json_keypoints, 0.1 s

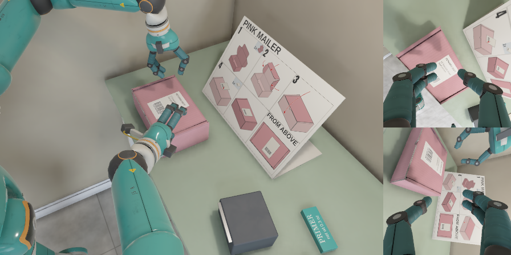R 489 221 192, 47 76 -44, 38 27 88, 59, tips 0 -39 146, 12 38 147, -12 38 147. L 513 436 187, 15 3 -99, 94 -33 13, 40, tips 0 29 145, 12 -28 147, -12 -27 147. Base. Camera 441 -261 763, 12 62 -77, 98 -20 -1
{"right": {"points": [432.1, 129.2, 244.5, 473.7, 210.2, 156.8, 503.8, 231.8, 226.9], "thumb": [0.0, -38.8, 145.6], "index": [11.5, 37.5, 146.6], "middle": [-11.5, 37.6, 146.7]}, "left": {"points": [495.5, 431.7, 305.3, 541.1, 425.8, 190.6, 485.4, 445.2, 182.8], "thumb": [0.0, 29.1, 145.2], "index": [11.5, -27.6, 146.6], "middle": [-11.5, -27.3, 146.7]}, "base": [0.0, 0.0, 0.000]}

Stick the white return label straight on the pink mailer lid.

{"right": {"points": [431.2, 129.4, 245.5, 472.7, 210.3, 157.7, 502.9, 232.1, 228.0], "thumb": [0.0, -39.0, 145.6], "index": [11.5, 37.0, 146.6], "middle": [-11.5, 38.0, 146.8]}, "left": {"points": [495.3, 431.7, 304.8, 541.2, 425.9, 190.1, 484.9, 445.4, 182.3], "thumb": [0.0, 28.5, 144.8], "index": [11.5, -28.5, 146.4], "middle": [-11.5, -27.7, 146.8]}, "base": [0.2, 0.0, 0.000]}
